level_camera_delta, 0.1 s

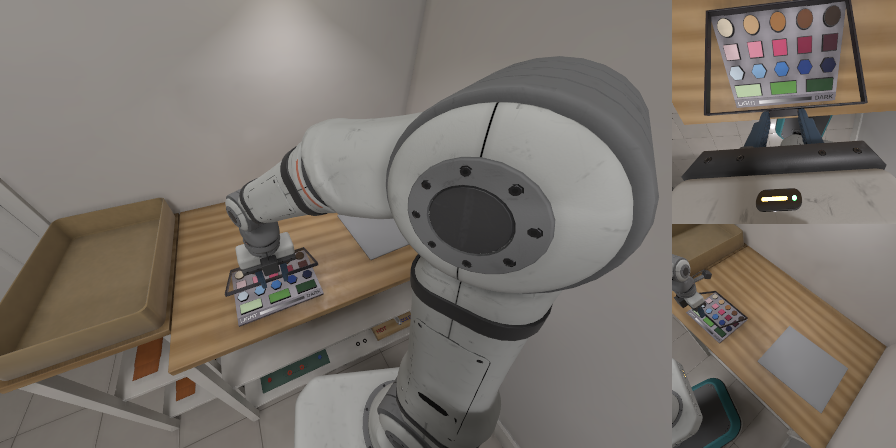R -147 488 325, -1 100 0, 92 1 40, 40. Base. Camera 1408, 0 69 73, 100 0 0

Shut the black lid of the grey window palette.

R508539480504500502498 B500500500
